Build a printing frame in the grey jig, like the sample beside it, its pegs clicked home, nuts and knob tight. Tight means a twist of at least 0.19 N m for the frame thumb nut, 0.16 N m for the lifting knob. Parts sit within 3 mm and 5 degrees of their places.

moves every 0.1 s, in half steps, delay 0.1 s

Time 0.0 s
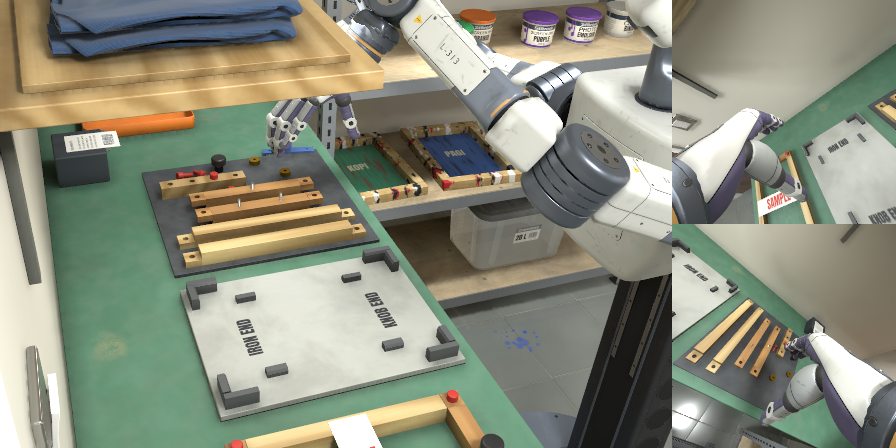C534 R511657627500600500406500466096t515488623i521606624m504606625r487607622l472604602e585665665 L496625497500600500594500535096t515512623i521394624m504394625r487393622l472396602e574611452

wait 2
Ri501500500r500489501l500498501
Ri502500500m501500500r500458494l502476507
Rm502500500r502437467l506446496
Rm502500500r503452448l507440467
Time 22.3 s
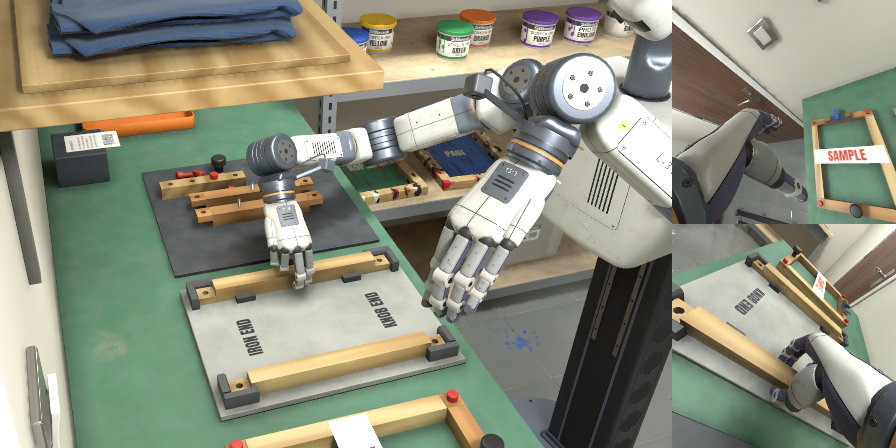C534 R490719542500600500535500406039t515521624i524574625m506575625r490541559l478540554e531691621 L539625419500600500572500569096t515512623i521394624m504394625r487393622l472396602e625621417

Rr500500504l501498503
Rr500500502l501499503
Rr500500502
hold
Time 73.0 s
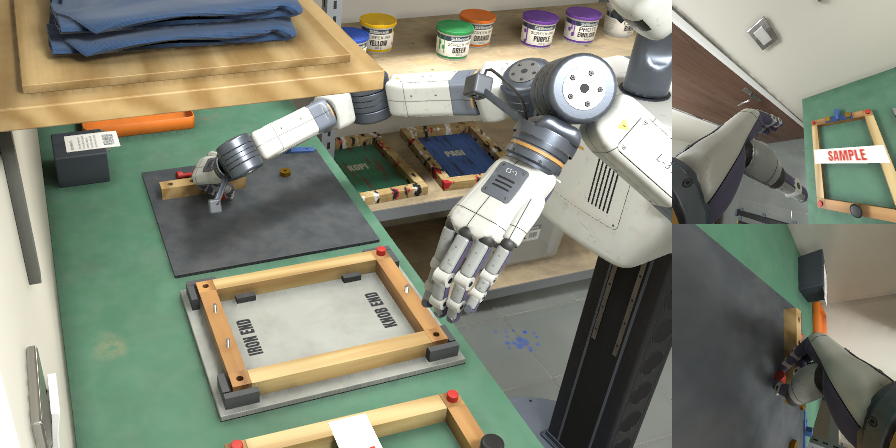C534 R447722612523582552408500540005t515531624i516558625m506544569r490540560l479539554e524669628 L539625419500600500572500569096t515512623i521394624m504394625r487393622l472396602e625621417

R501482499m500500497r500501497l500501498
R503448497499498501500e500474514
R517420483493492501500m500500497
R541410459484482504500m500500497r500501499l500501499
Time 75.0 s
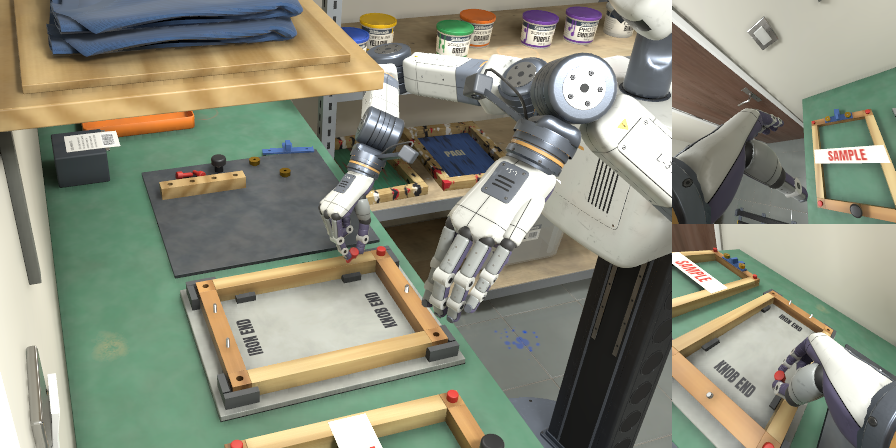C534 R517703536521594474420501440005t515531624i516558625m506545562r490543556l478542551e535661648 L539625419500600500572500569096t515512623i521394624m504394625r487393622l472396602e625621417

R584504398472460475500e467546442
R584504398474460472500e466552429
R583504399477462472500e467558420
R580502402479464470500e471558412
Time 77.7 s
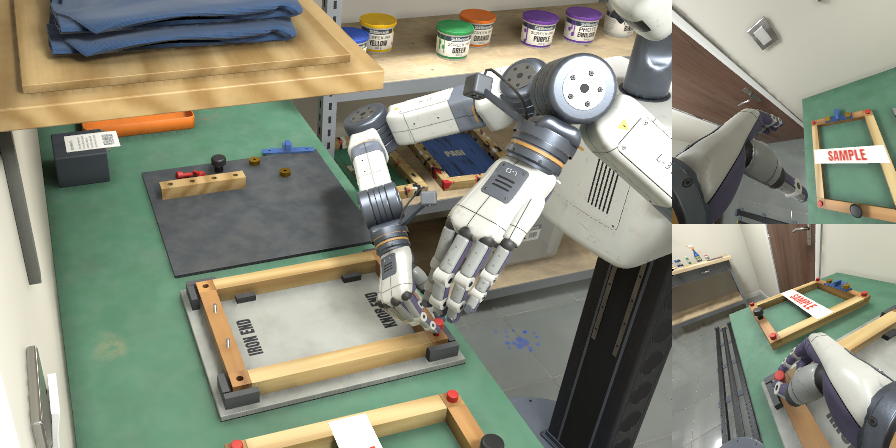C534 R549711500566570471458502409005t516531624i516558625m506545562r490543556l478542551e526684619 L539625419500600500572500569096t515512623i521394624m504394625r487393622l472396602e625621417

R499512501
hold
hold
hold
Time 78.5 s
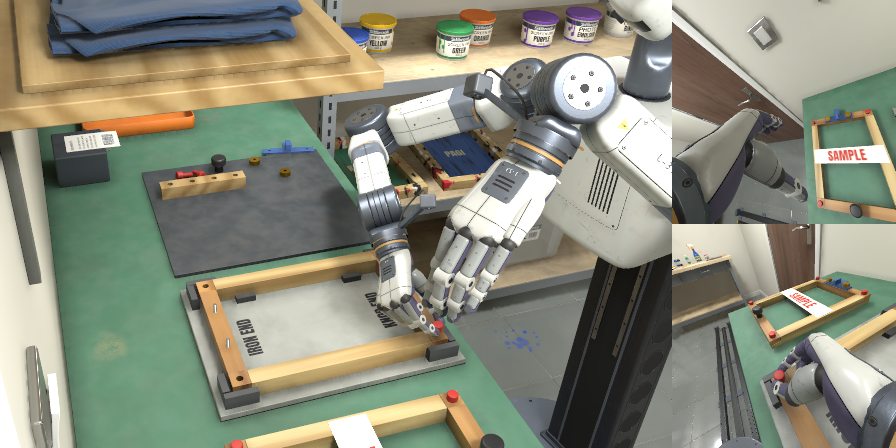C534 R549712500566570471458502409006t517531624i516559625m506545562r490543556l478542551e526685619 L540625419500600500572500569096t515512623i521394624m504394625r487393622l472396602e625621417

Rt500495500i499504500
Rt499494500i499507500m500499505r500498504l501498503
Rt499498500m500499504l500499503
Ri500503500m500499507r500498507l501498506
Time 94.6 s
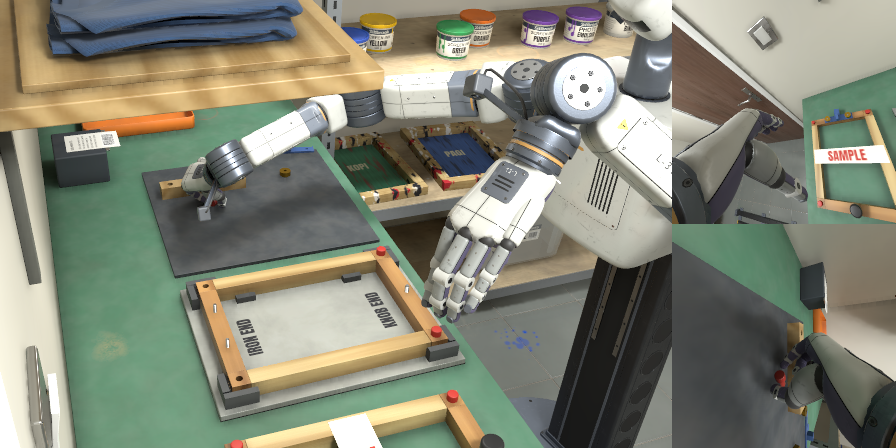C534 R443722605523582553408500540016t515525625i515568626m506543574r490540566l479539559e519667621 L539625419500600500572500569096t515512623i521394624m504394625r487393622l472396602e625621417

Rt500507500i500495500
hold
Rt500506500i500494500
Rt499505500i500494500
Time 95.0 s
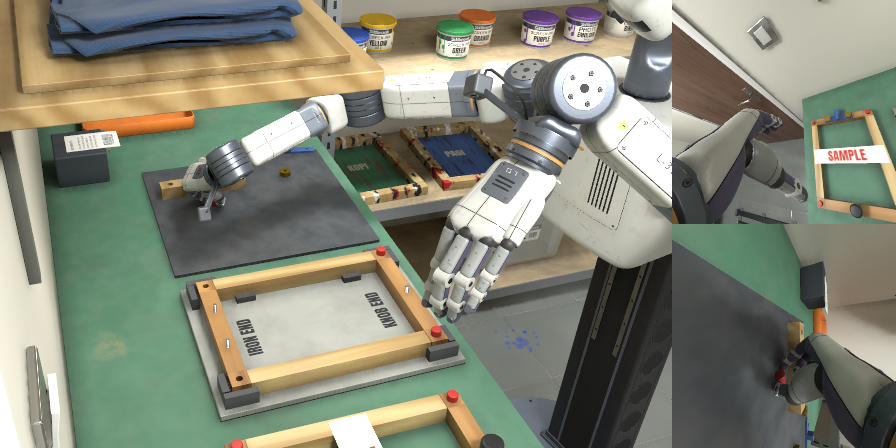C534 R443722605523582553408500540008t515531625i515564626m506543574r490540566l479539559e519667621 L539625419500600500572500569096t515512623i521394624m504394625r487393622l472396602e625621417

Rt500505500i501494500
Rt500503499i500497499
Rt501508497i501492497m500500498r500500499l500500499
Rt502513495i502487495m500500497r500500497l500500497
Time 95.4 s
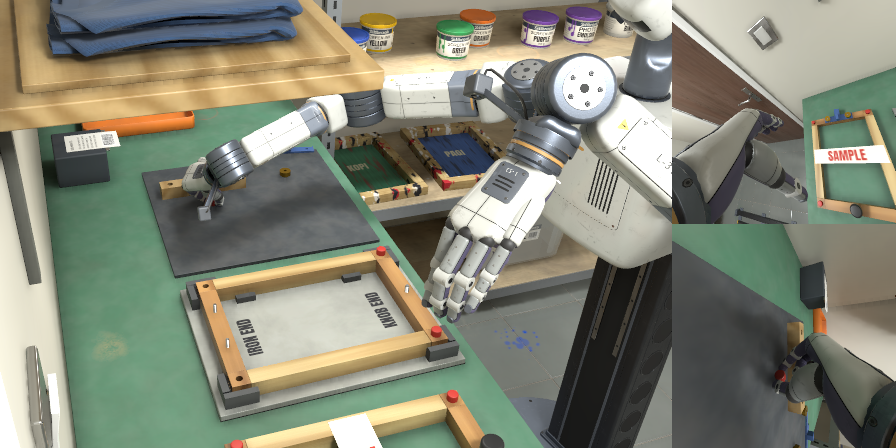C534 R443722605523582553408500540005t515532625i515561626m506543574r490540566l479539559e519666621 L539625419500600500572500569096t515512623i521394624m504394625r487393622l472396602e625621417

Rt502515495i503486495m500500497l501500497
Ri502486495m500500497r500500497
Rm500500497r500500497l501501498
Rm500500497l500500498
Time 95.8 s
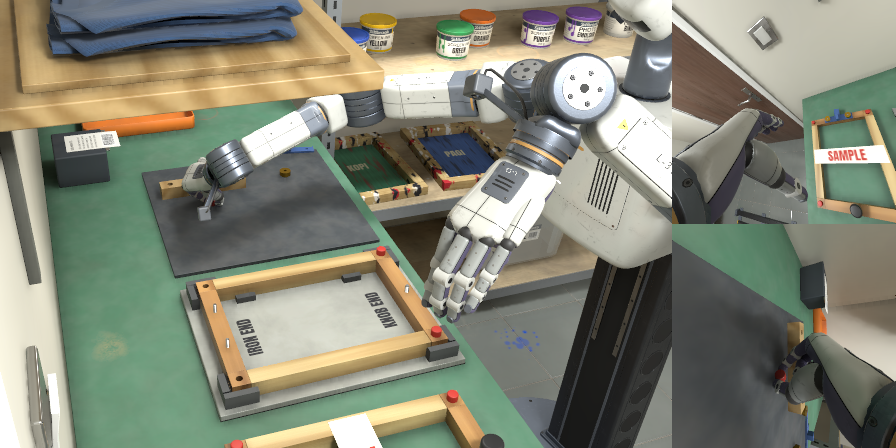C534 R443722605523582553408500540004t515533624i516560625m506543570r490540562l479540556e519666621 L539625419500600500572500569096t515512623i521394624m504394625r487393622l472396602e625621417

Rm500500497r500500497l500500498
hold
R500482497m500500497r500501497l500501498
R500450494499500501500
R503420477489500506500m500500497l500501498
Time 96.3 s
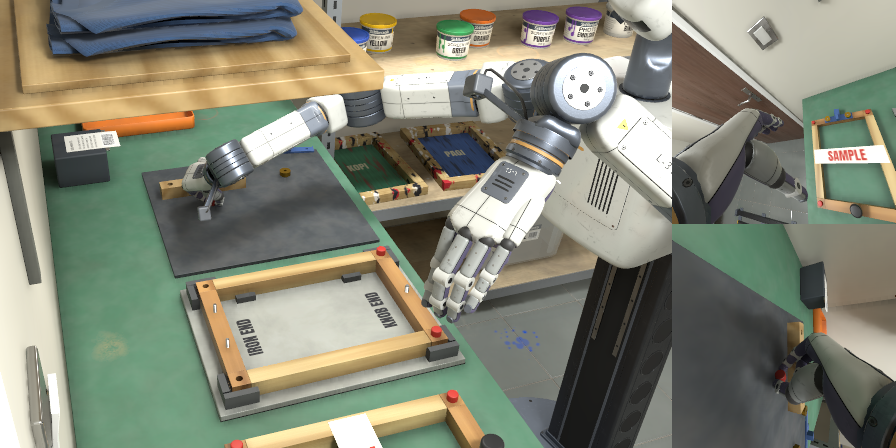C534 R443721605523582553408500540004t515533624i516560625m507544566r490540559l479540553e519666621 L539625419500600500572500569096t515512623i521394624m504394625r487393622l472396602e625621417

R507408450475502511500m500501498r499501499
R511424418459502519500e501474516
R512454394446502523500
R514484384441500526500m500501499r500501499l500501499
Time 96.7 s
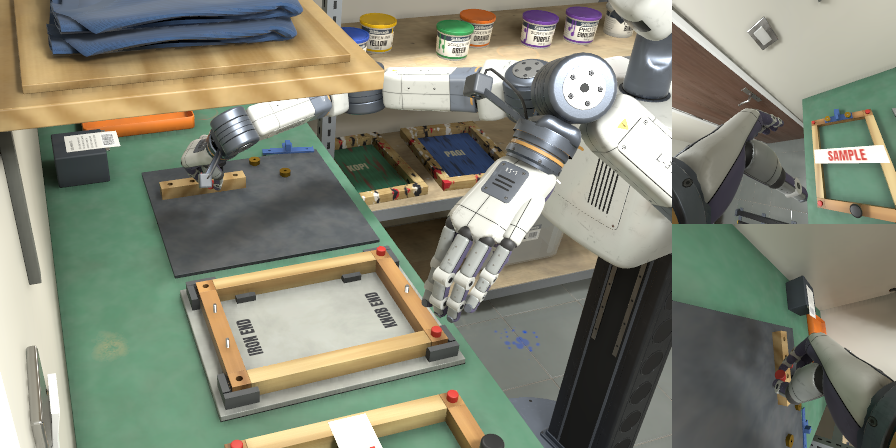C534 R444705595516591538409499541004t515533624i516560625m507544563r490541557l478541551e520661624 L540625419500600500572500569096t515512623i521394624m504394625r487393622l472396602e625621417

R515496380439500527500
R515500380439502527500
R515502380439502527500
R516504378439502527500e510528504
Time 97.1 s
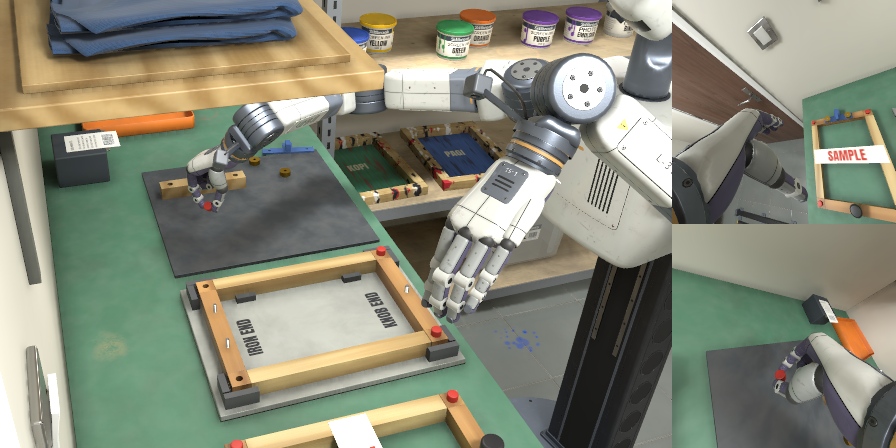C534 R446703569498600497409499541005t515533624i516560625m507545563r490542556l478542551e521664626 L539625419500600500572500569096t515512623i521394624m504394625r487393622l472396602e625621417

R515504377438500529500
R514504381439500527500
R514506390444500526500
R512510411453502521500
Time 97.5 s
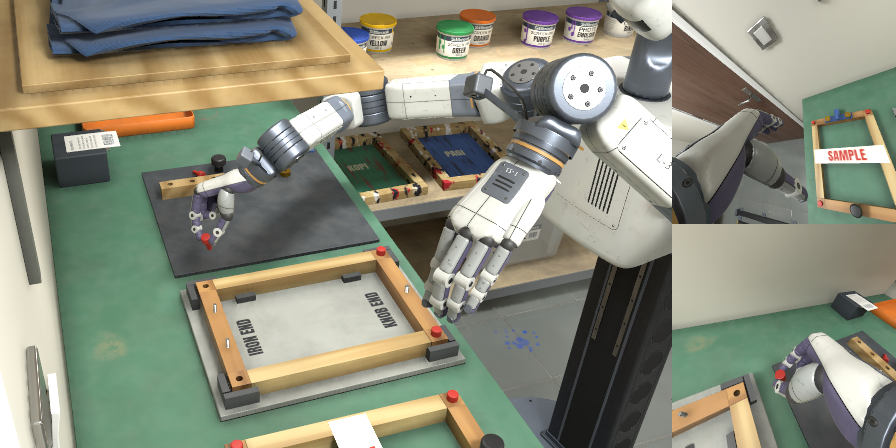C534 R449703543480588456409500542005t515533624i516560625m507545563r490542556l478542551e523671626 L540625419500600500572500569096t515512623i521394624m504394625r487393622l472396602e625621417

R508518441469502514500
R503518469483500509500
R500512489
R500504497
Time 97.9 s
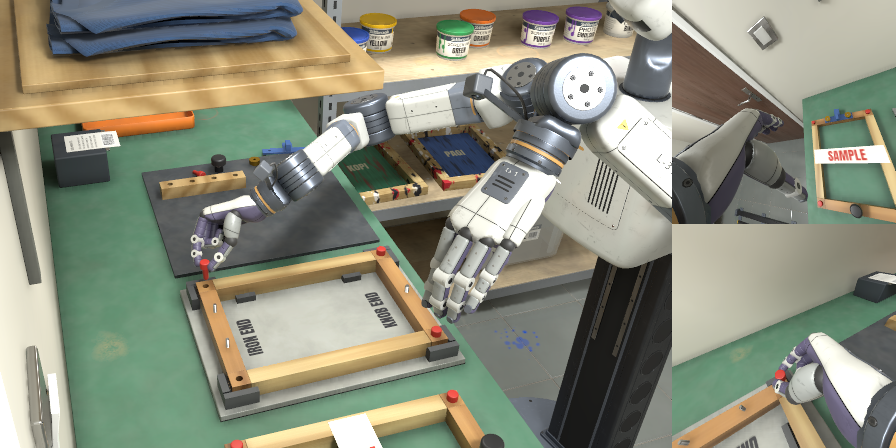C534 R451705528471572437409500542005t515533624i516560625m507545563r490542556l478542551e525679622 L539625419500600500572500569096t515512623i521394624m504394625r487393622l472396602e625621417

hold
hold
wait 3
R500504500499500501500
R500508500
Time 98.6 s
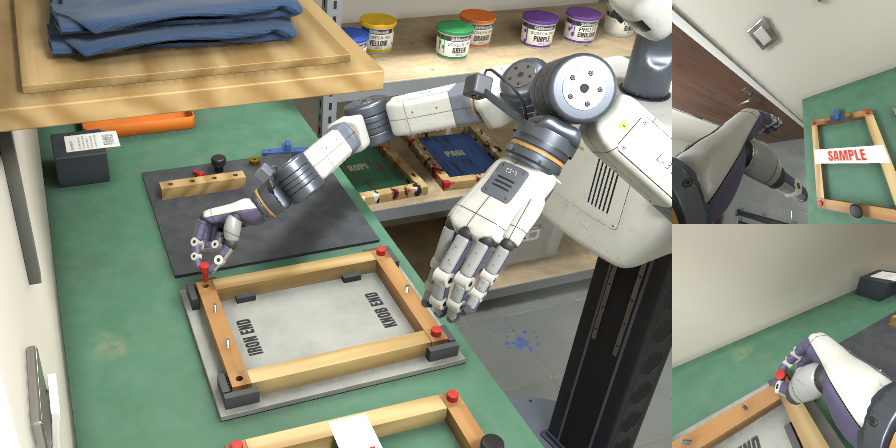C534 R451706528470571437409500542005t515533624i516560625m507545563r490542556l478542551e525680622 L539625419500600500572500569096t515512623i521394624m504394625r487393622l472396602e625621417

R500510500500500503500
R499508499
R500510500e500498500
R500510500e499496501
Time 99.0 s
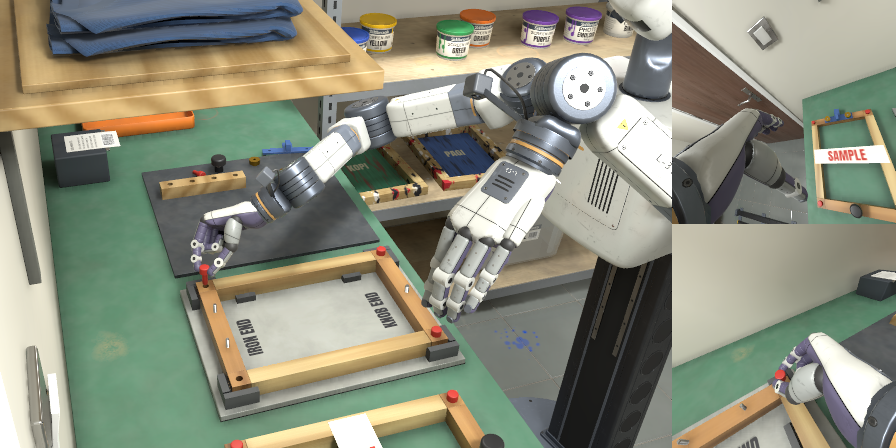C534 R451707528469571436409499542005t515533624i516560625m507545563r490542556l478542551e525681622 L539625419500600500572500569096t515512623i521394624m504394625r487393622l472396602e625621417

R500510500
R500512500
R500512500
R500514500
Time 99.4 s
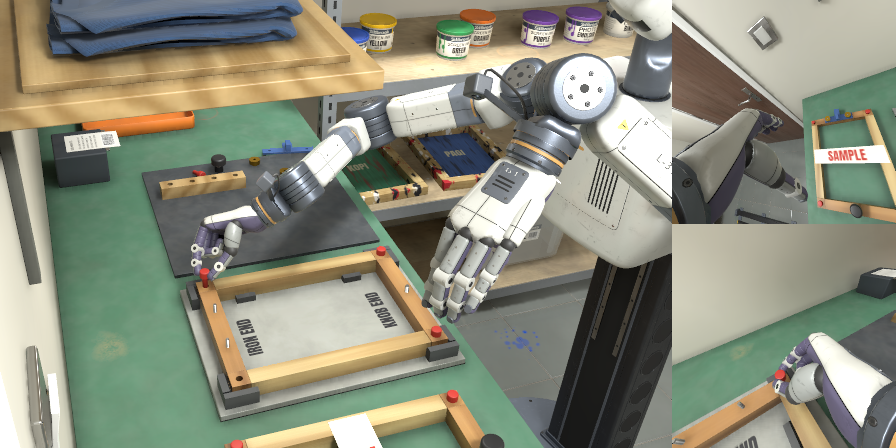C534 R451710528469571436409499542005t515533624i516560625m507545563r490542556l478542551e525681622 L539625419500600500572500569096t515512623i521394624m504394625r487393622l472396602e625621417

R500514500
R500516500
hold
hold
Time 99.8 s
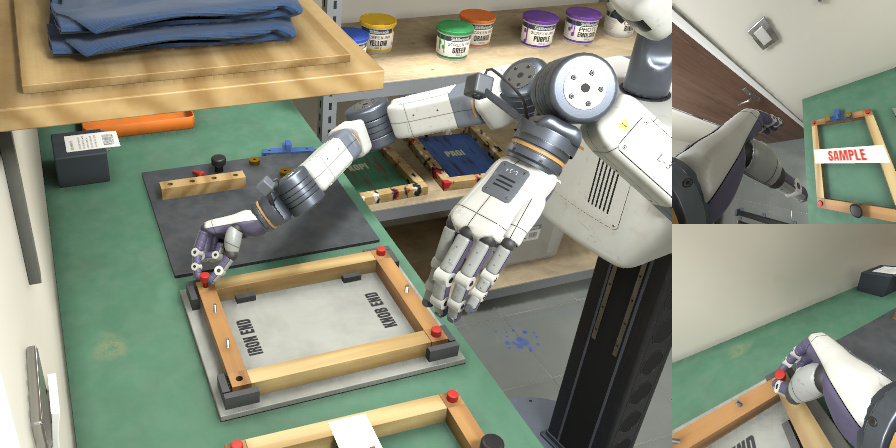C534 R451712528469571436409499542005t516533624i516560625m507545563r490542556l478542551e526682622 L540625419500600500572500569096t515512623i521394624m504394625r487393622l472396602e625621417

hold
Rt501511497i502490497r500501500
Rt500504499i500497499
Rt500499500i500501500r500499500
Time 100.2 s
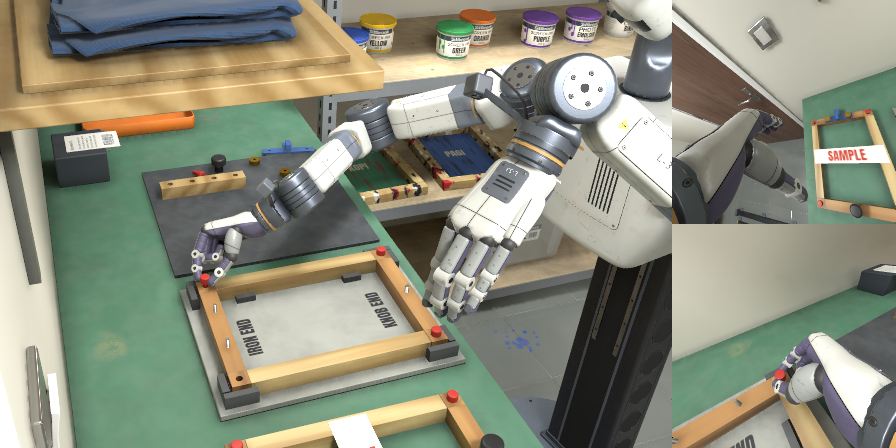C534 R451712528469571436409499542005t516533624i516560625m507545563r490542556l478542551e526682622 L540625419500600500572500569096t515512623i521394624m504394625r487393622l472396602e625621417

Rt500497500i499503500r500499500
Rt500495500i500505500
Rt500494500i500506500m500499505r500499504l500498504
Rt500496500i500503500m500499504l500499503
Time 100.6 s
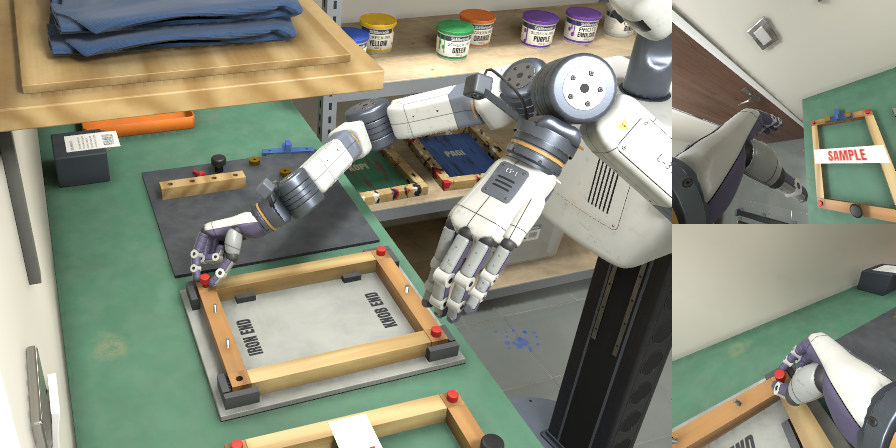C534 R451713528469571436409499542010t516530624i515564625m507545562r490542556l478542550e526682622 L539625419500600500572500569096t515512623i521394624m504394625r487393622l472396602e625621417

Rm500498507r500499507l501498505
Rl501499503
Rm500499504r500500504l500500503
Rr500500502l500500503
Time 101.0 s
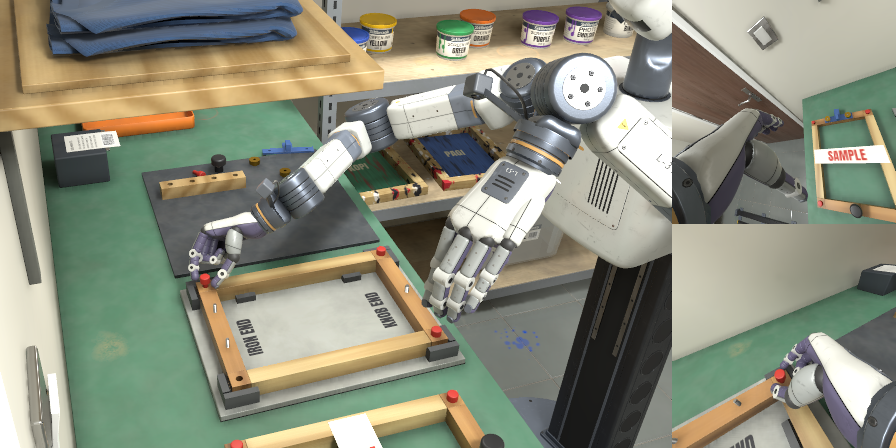C534 R451713528469571436409499542014t515526624i515567625m507543570r490540563l479540556e526682622 L539625419500600500572500569096t515512623i521394624m504394625r487393622l472396602e625621417

Rm499500502r500500502l500500502
Rm499500502
Rl500500501
R500494500507500496500t500501500m500501502
R499486496518500490500
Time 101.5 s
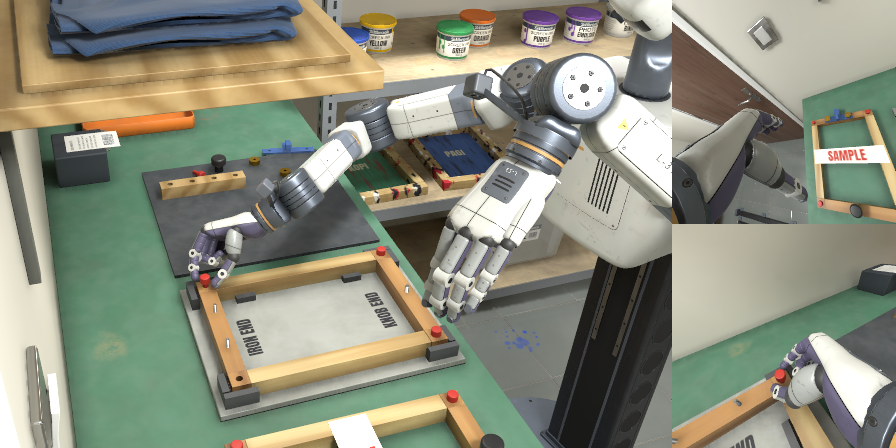C534 R451713528470571437409499542014t515526624i515567625m506542573r490540566l478540559e526682622 L539625419500600500572500569096t515512623i521394624m504394625r487393622l472396602e625621417

R497476494532500484500t500503499i500497499
R497468492544500479500t500508498i501493498m500500499r500500498l501500499
R496468490551500474500t500504500i500496500m500500501r499500500l501499500
R496478490554500474500i499499501m500500501r500500501
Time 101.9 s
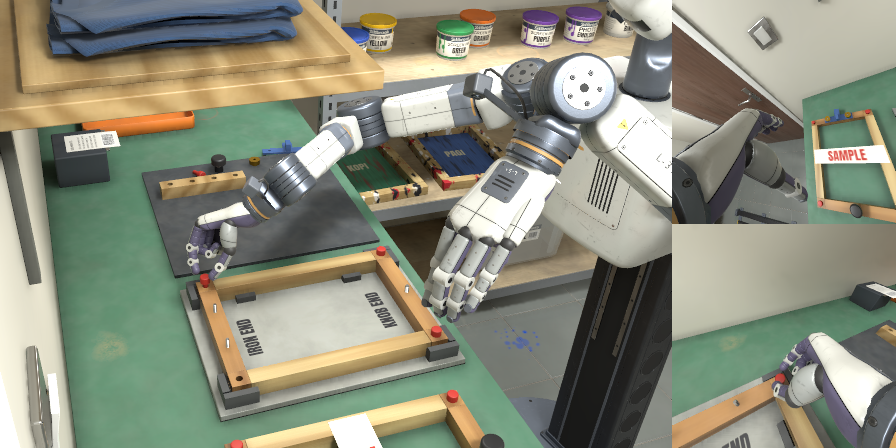C534 R450708527479587456409499542007t515531623i516563624m506543573r490540565l479540559e521677615 L539625419500600500572500569096t515512623i521394624m504394625r487393622l472396602e625621417

R496490490551500474500i500499501r500500501
R497498492545502477500t500504499i500496499m500500499r500500499
R496500493538502481500t499503500i500496500m500501500r499500500e486468429
R497502494528500486500t499503500i500497500r500500501
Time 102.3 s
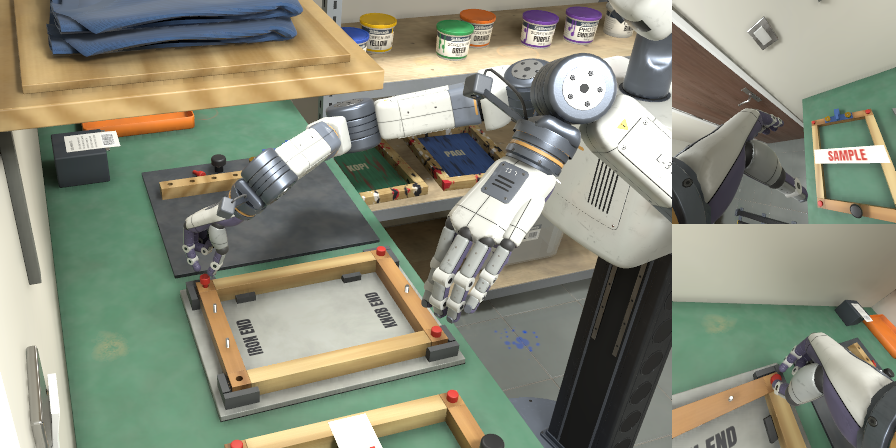C534 R450707527495599488409500543004t515533624i516560625m506543574r490540566l479539559e515670597 L539625419500600500572500569096t515512623i521394624m504394625r487393622l472396602e625621417

R499500496517500491500t500502501i500497501r500500501
R500502500508500497500t500503500i500496500
R500500500t500504500i500495500
Rt500504500i501495500
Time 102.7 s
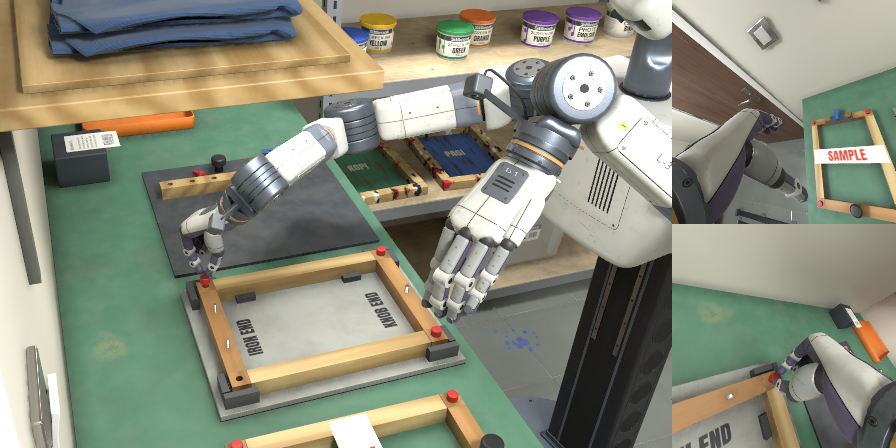C534 R450707527500600500409500542000t515536624i516556626m506544574r490540566l479539559e514666589 L539625419500600500572500569096t515512623i521394624m504394625r487393622l472396602e625621416

R500500500t500504500i501495500
Rt500504500
hold
Rt501506498i501492497m500500499r500500499
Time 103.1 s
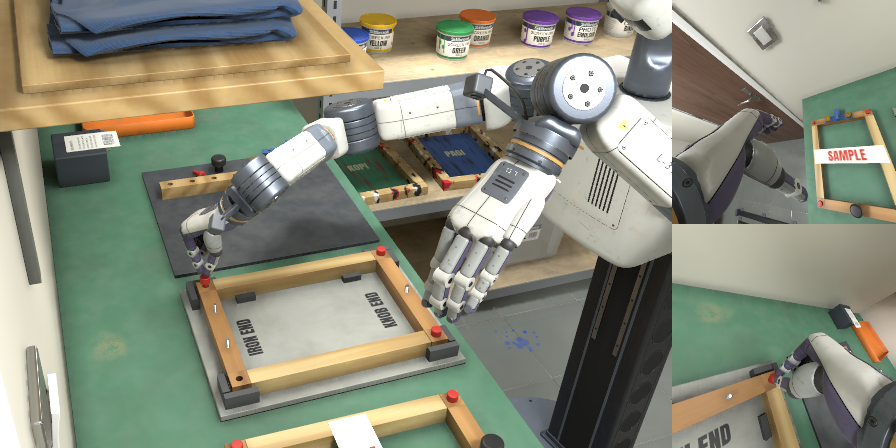C534 R450707527500600499409500542000t515540625i517553626m506544574r490540566l479539559e514667589 L539625419500600500572500569096t515512623i521394624m504394625r487393622l472396602e625621416

R500506500i501493498m500500497r500500497l500500498
R500512500t501505498
R500516500m500500497r500500497l501500497
R500514500m500500497r500501497l501501498
R500516500t501507498i501493498
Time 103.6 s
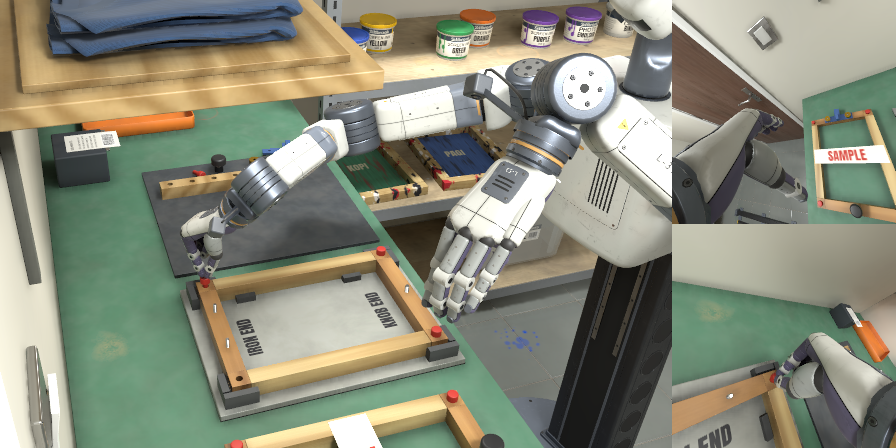C534 R450708527499600499409500542000t515540624i517551625m506544571r490540563l479539557e514667589 L539625419500600500572500569096t515512623i521394624m504394625r487393622l472396602e625621416

R500522500t501512496i502488495m500500497r500501498l500501499
R500526500t501515495i502485494m500500497r500500497l500500498
R501530499m500500497l500500498
R501534499m500500497r500501497l500501498
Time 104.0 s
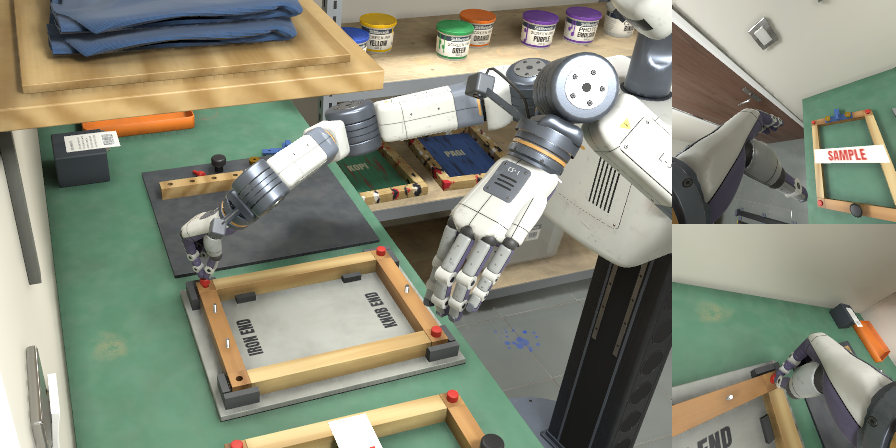C534 R450709527498600499409499542000t515540624i517550625m506544567r490541560l479540555e514668589 L540624419500600500572500569096t515512623i521394624m504394625r487393622l472396602e625621416

R500530500m500500497l500501498
R503526500m500501498r500501498l500501498
Rm500501498r500501498
Rl500501499
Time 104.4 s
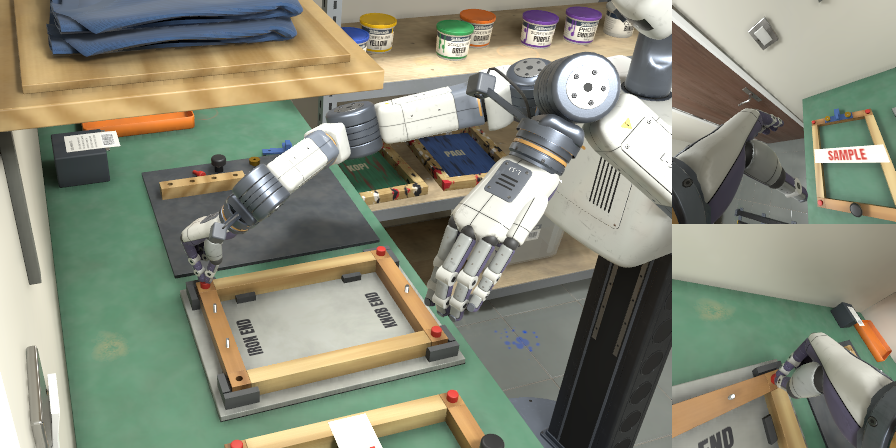C534 R450711527498600499410499543000t514540624i517550625m506545564r490542557l478541552e515669589 L540624419499600500572500569096t515512623i521394624m504394625r487393622l472396602e625621416

Rr499501499
hold
R500514506
R499490516
R493480547t502513495i502488495m500500501
R485482589499498499500t501503498i500499499m500499505r500500502l500500502e500486579
